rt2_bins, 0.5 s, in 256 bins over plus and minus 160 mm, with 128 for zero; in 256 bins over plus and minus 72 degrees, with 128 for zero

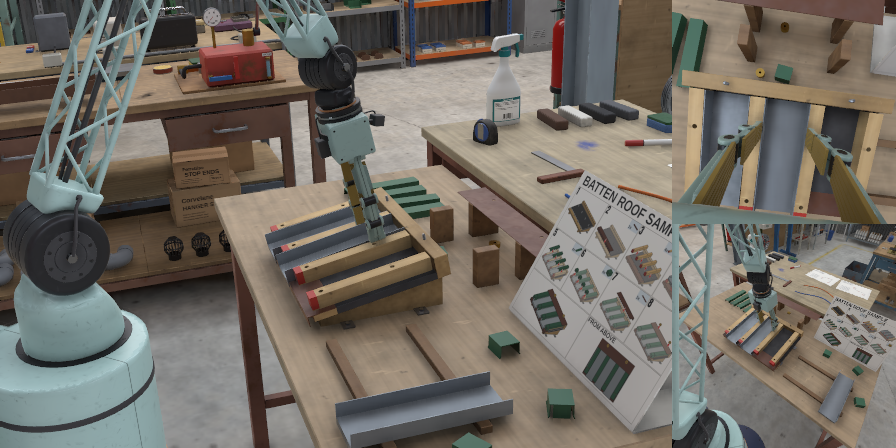R 583 -299 121, 13 -14 -98, -72 -69 0, 85. Base. Camera -902 -1069 816, 80 46 -38, 47 -88 -6

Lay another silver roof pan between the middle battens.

0 129 128 128 128 128 128 111 128 128 128
